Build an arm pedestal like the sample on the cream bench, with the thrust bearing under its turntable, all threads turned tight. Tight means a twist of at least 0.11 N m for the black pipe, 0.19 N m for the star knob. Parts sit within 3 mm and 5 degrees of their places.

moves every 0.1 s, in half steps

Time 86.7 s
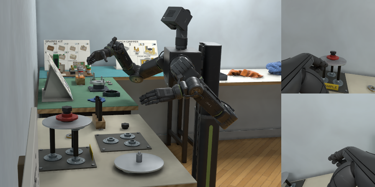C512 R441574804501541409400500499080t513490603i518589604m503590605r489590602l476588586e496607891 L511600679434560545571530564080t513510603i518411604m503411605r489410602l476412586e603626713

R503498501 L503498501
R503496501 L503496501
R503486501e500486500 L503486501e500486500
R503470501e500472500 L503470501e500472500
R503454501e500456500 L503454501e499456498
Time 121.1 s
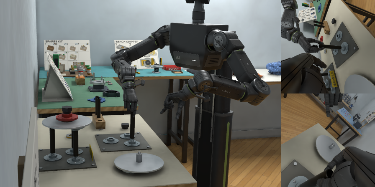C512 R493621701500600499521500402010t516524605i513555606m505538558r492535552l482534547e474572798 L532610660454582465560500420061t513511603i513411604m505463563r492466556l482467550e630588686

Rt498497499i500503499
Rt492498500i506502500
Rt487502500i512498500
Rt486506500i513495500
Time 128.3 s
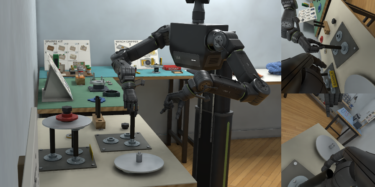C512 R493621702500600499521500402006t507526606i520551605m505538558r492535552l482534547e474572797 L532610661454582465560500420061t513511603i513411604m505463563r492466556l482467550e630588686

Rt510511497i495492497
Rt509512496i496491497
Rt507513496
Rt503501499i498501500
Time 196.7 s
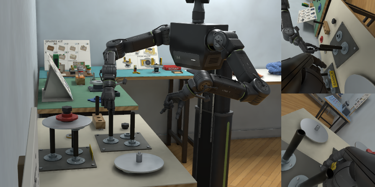C512 R467622709500600500504500400003t504528605i523550606m506538558r492534552l482534547e467558804 L532610661454582465560500420061t513511603i513411604m505463563r492466556l482467550e630588686

Rt511508497i494493497
Rt511510497i495492497
Ri495491497
Rt508512497
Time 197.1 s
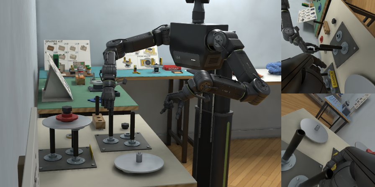C512 R467622709500600500504500400008t512525605i515554606m506538558r492534552l482534547e467558804 L532610660454582465560500420061t513511603i513411604m505463563r492466556l482467550e630588686

Rt504500499i497500499
Rt503497499i499503500
Rt502496499i499504500
Rt498497500i503503500
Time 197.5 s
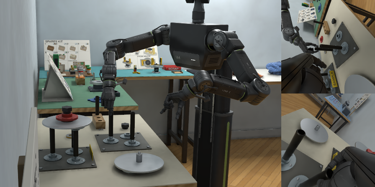C512 R467622709500600500504500400012t516523604i513557606m506538558r492534552l482534547e467558804 L532610660454582465560500420061t513511603i513411604m505463563r492466556l482467550e630588686

Rt491499500i508500500
Rt486504500i513496500
Rt486507500i512494500
Rt493508500i506493500
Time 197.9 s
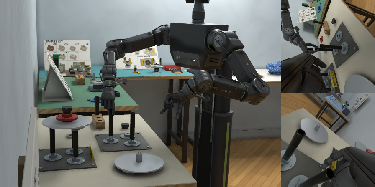C512 R467622709500600500504500400009t503525605i526555606m506538558r492534552l482534547e467558804 L532610660454582465560500420061t513511603i513411604m505463563r492466556l482467550e630588686

Rt502509500i499491499
Rt508510499i494489498
Rt509510498i494490497
Rt509506499i495494497
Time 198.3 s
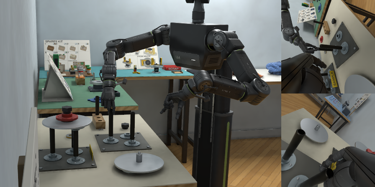C512 R467622709500600500504500400000t503530605i525548606m506538558r492534552l482534547e467558804 L532610661454582465560500420061t513511603i513411604m505463563r492466556l482467550e630588686

Rt509506499i495494497
Rt510506498i495494497
Rt510507498i494493497
Rt511508497i494493497
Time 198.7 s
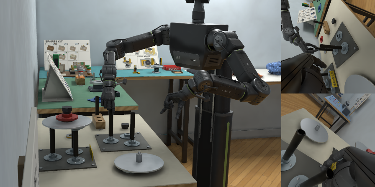C512 R467622709500600500504500400004t506528605i522551606m506538558r492534552l482534547e467558804 L532610660454582465560500420061t513511603i513411604m505463563r492466556l482467550e630588686

Rt511509497i494492497
Ri495491497
Rt508511497
R502498504
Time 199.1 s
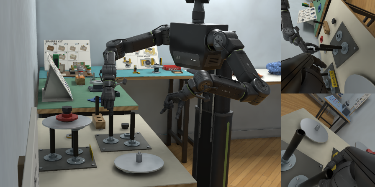C512 R467622709500600500504500400008t513525605i514554606m506538558r492534552l482534547e467558804 L532610660454582465560500420061t513511603i513411604m505463563r492466556l482467550e630588686

Rt503499499i498502499
Rt503496499i498504499
Rt501496500i500504500
Rt494498500i506502500
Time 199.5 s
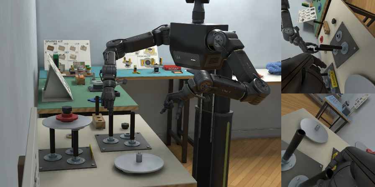C512 R467622709500600500504500400013t516522604i513557605m506538558r492534552l482534547e467558804 L532610661454582465560500420061t513511603i513411604m505463563r492466556l482467550e630588686

Rt488502500i512498500
Rt485506500i513494500
Rt490507500i508493500
Rt498508499i501492499
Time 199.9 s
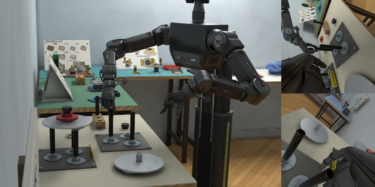C512 R467622709500600500504500400007t501526605i527553606m506538558r492534552l482534547e467558804 L532610660454582465560500420061t513511603i513411604m505463563r492466556l482467550e630588686

Rt506510499i496490498
Rt509510499i494490498
Rt509506499i495493498
Rt509506499
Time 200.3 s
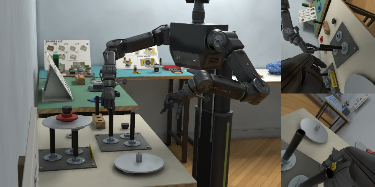C512 R467622709500600500504500400001t503530605i525548606m506538558r492534552l482534547e467558804 L532610661454582465560500420061t513511603i513411604m505463563r492466556l482467550e630588686

R501500502t510506499i495494497
Rt510507498i494494497
Rt511508498i494493497
Rt510509497i494492497
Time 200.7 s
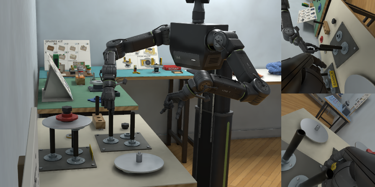C512 R467622709500600500504500400005t507527605i520552606m506538558r492534552l482534547e467558804 L532610661454582465560500420061t513511603i513411604m505463563r492466556l482467550e630588686

Rt510510497i495491497
Rt509511496i496490496
hold
Rt503500499i497501499
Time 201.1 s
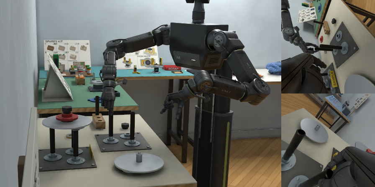C512 R467622709500600500504500400008t514525605i514554606m506538558r492534552l482534547e467558804 L532610660454582465560500420061t513511603i513411604m505463563r492466556l482467550e630588686

Rt502497500i498504500
Rt501496500i499504500
Rt497497500i504502500
Rt490500500i510500500
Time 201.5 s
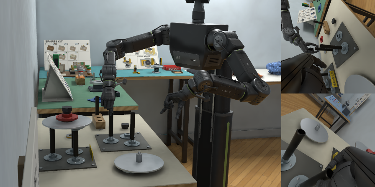C512 R467622709500600500504500400013t515522605i514558605m506538558r492534552l482534547e467558804 L532610661454582465560500420061t513511603i513411604m505463563r492466556l482467550e630588686

Rt485504500i513496500
Rt487507500i511494500
Rt495508500i505492500
Rt504510499i498491499
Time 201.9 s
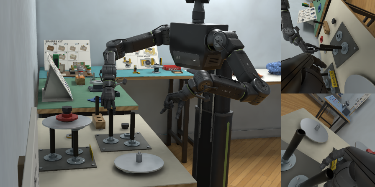C512 R467622709500600500504500400005t500527605i528552606m506538558r492534552l482534547e467558804 L532610660454582465560500420061t513511603i513411604m505463563r492466556l482467550e630588686

Rt508511498i493489497
Rt510507499
hold
Ri495493497
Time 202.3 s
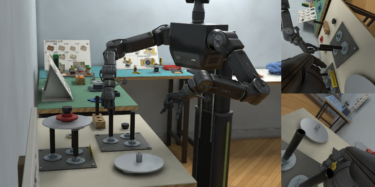C512 R467622709500600500504500400001t503530605i524549605m506538558r492534552l482534547e467558804 L532610661454582465560500420061t513511603i513411604m505463563r492466556l482467550e630588686

Rt510507498i495493497
Rt510507498i494493497
Rt511508497i494493497
Rt511509497i494492497
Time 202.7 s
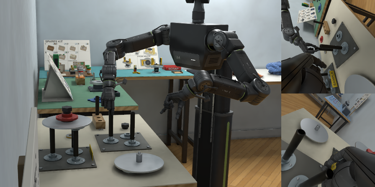C512 R467622709500600500504500400006t507527605i520552606m506538558r492534552l482534547e467558804 L532610660454582465560500420061t513511603i513411604m505463563r492466556l482467550e630588686

Rt510510497i495490497
hold
Rt504501499i497500499
Rt503498499i498502499
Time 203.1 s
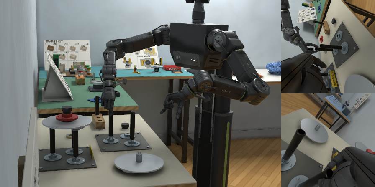C512 R467622709500600500504500400008t515525605i513555606m506538558r492534552l482534547e467558804 L532610660454582465560500420061t513511603i513411604m505463563r492466556l482467550e630588686

Rt502496499i499504499
Rt499497500i502503500
Rt492499500i507501500
Rt487503500i512497500
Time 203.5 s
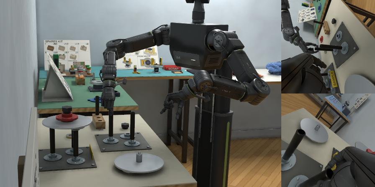C512 R467622709500600500504500400014t513522604i516558605m506538558r492534552l482534547e467558804 L532610661454582465560500420061t513511603i513411604m505463563r492466556l482467550e630588686

Rt486506500i513494500
Rt492507500i508493500
Rt500508499i500492499
Rt506510499i494490498
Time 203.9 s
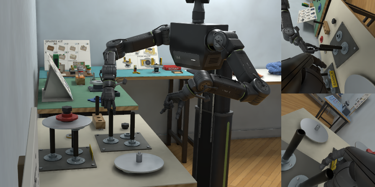C512 R467622709500600500504500400003t501529604i527550605m506538558r492534552l482534547e467558804 L532610660454582465560500420061t513511603i513411604m505463563r492466556l482467550e630588686

Rt508510498i493490497
Rt509507500i495493498
hold
Rt510506499i495494498
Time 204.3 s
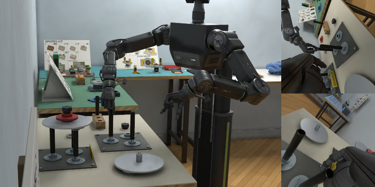C512 R467622709500600500504500400001t504530605i524549605m506538558r492534552l482534547e467558804 L532610661454582465560500420061t513511603i513411604m505463563r492466556l482467550e630588686

Rt510506498i495494497
Rt510507497i494493497
Rt510509497i494492497
Rt510510497i495491497
